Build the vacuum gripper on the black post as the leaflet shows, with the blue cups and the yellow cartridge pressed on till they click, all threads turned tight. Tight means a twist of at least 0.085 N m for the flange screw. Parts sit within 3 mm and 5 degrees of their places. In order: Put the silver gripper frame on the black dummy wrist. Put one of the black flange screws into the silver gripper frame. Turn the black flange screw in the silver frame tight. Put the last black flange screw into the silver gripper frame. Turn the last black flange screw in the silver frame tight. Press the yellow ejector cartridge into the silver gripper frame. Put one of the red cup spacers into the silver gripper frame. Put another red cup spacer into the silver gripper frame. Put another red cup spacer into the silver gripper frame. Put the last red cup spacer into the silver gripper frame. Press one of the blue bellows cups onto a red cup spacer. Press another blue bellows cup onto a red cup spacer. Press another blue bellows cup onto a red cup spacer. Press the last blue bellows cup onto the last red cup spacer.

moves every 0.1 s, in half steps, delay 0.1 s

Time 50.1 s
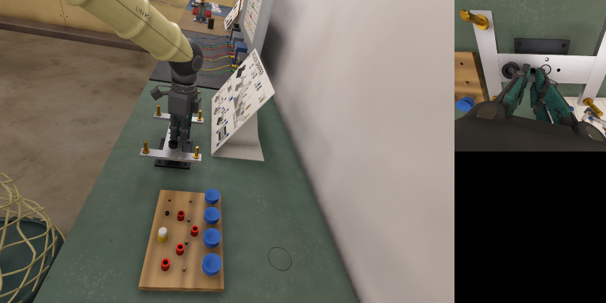C539 R483607397500600500521500598016e414490320

R501500503500486500500
R501500509500440500500
R499500515500400500500e537540460
R496502516500384500500e541548454
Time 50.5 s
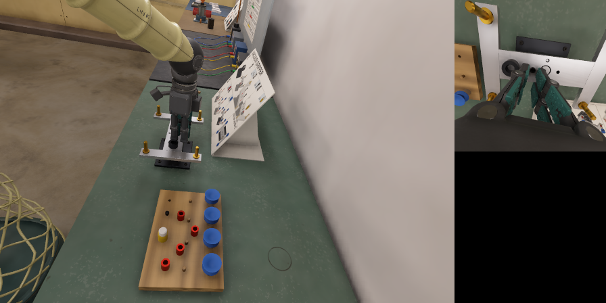C539 R483607398500600500501500600016e416492318

R492502514502382501500e537548459
R488500515502380501500e532546461
R485500511502380501500e529544462
R485500507502382501500e527542463
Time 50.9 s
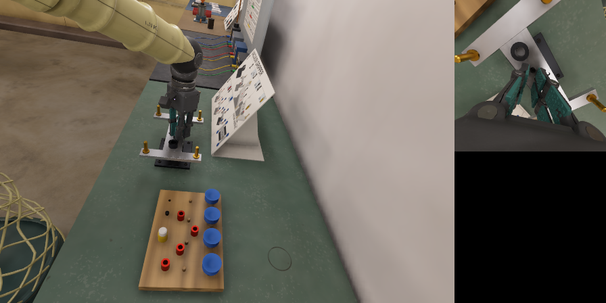C539 R481607401500600500424500565016e423502308

R484500502500384500500e524542464
R483500500500386500500e522542465
R484500498502388501500e519540467
R485500494502388501500e517538466
